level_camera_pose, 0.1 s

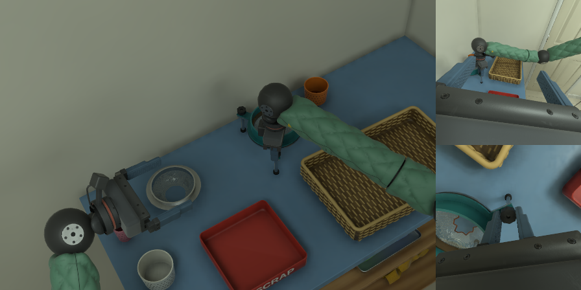R 53 1189 945, 0 100 0, -24 0 -97, 26. L -172 849 609, 83 13 55, 54 8 -84, 110. Camera 1288, -7 77 64, 100 9 0
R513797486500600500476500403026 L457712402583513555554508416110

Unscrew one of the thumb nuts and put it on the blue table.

R513797480500600500476500403000
